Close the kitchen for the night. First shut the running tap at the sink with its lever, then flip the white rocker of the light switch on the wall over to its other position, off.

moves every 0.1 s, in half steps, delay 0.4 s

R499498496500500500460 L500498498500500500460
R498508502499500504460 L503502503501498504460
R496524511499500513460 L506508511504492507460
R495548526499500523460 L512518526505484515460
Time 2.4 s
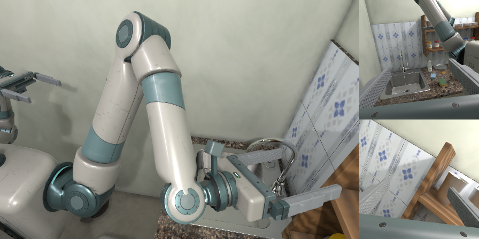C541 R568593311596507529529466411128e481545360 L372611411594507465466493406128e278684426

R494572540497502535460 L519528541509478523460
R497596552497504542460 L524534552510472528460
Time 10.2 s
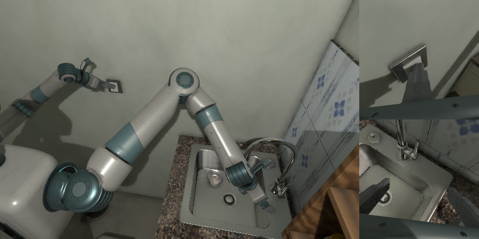C541 R586696352554582516529500404128e504595396 L408656492549564559576500436000e304659444

L449476405500500498540
L449476396500500498540
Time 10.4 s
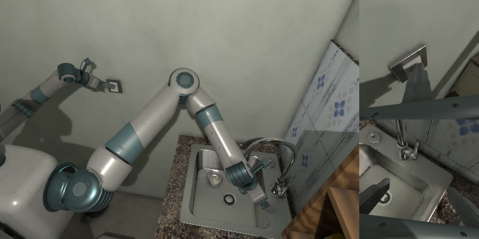C541 R586697352554582516529500404128e504595396 L408656490550564558576500435014e304659444

L456478401500500500540
L463480412500500500534
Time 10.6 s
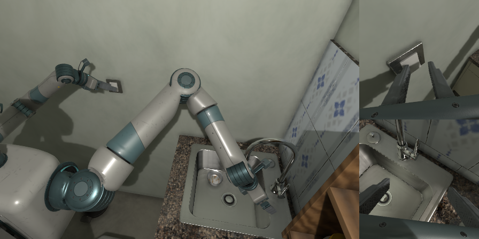C541 R586697352554582516529500404128e504595396 L406655487549564559576500436053e303659444

R502500498 L471484431e482478500
R498498500 L477488450e473466500
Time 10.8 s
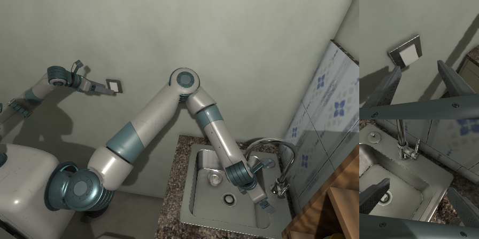C541 R585696352554582516529500404128e504595396 L402653479550563559577500436094e300659443

L483494469
hold
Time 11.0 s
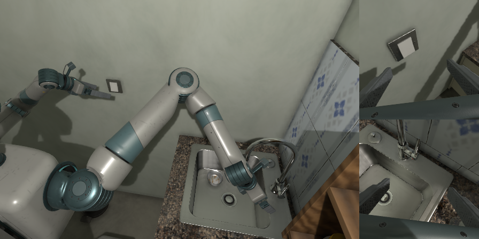C541 R585696352554582516529500404128e504595396 L397651469550563560577500436128e297658443

hold
R500498498
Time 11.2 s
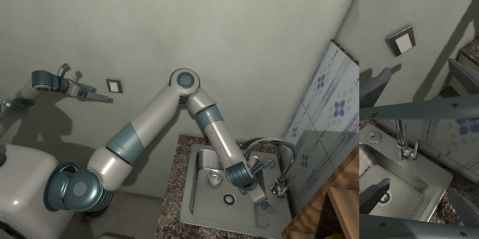C541 R586697352554582516529500404128e504595396 L396650465550563560577500436128e296657443

hold
hold
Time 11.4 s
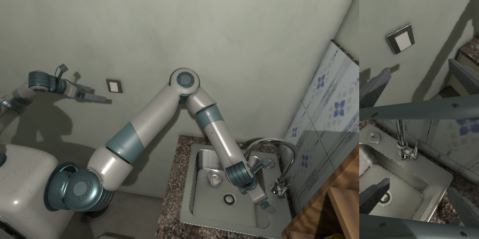C541 R586696352554582516529500404128e504595396 L395649463550563560577500436128e294654443

hold
hold
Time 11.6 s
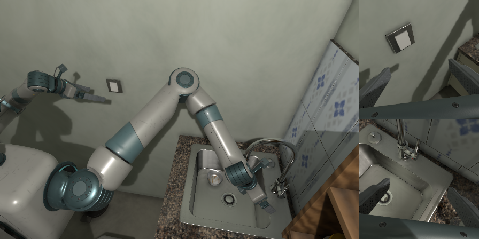C541 R586696352554582516529500404128e504595396 L394649463550563559577500436128e293653443

hold
hold
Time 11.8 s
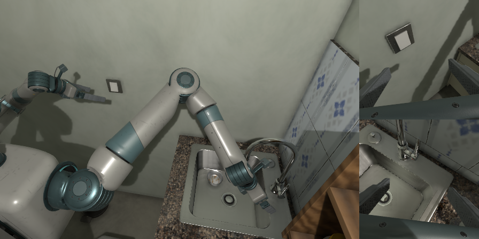C541 R586697352554582516529500404128e504595396 L395649463550563559577500436128e293653443

hold
hold
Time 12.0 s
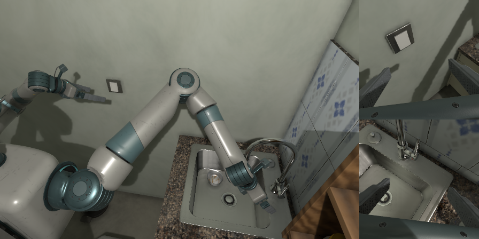C541 R586697352554582516529500404128e504595396 L395649463550563559577500436128e293653443

hold
hold
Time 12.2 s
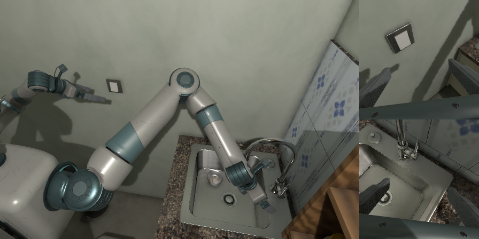C541 R586696352554582516529500404128e504595396 L394649463550563559577500436128e293653443

hold
hold
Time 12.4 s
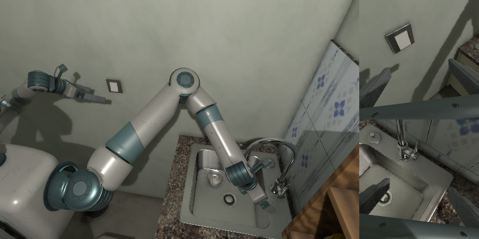C541 R586697352554582516529500404128e504595396 L395649463550563559577500436128e293653443

hold
hold
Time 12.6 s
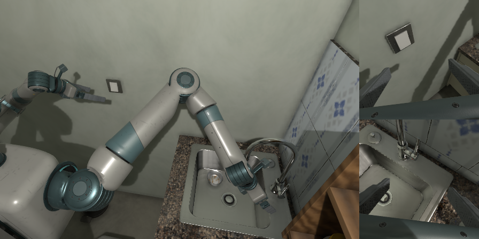C541 R586697352554582516529500404128e504595396 L395649463550563559577500436128e293653443

hold
hold
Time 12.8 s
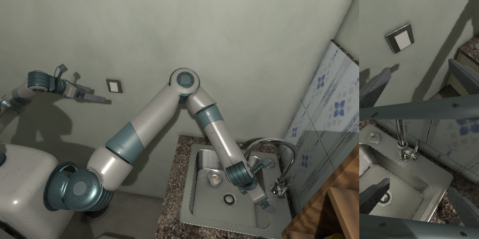C541 R586696352554582516529500404128e504595396 L395649463550563559577500436128e293653443

hold
hold
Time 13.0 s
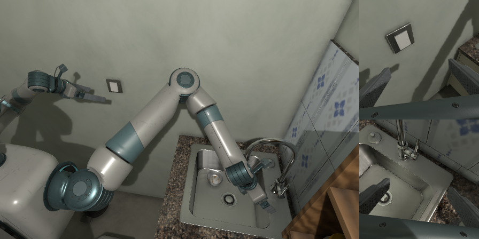C541 R586696352554582516529500404128e504595396 L395649463550563559577500436128e293653443

done
